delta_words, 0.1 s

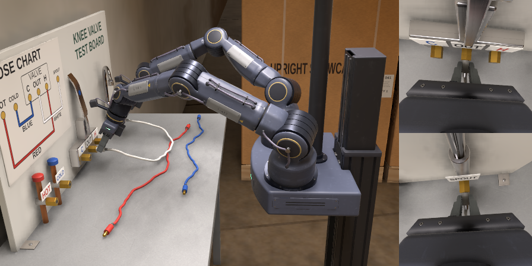R -341 623 1730, -48 88 4, 10 0 100, 15. L -372 623 1432, -49 87 5, 10 0 100, 15. Base. Camera 701, -1 38 93, 100 3 0

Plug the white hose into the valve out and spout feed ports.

R right 1 near 1 tipaway 0 close 15 L near 1 tipaway 0 close 15 B500500500
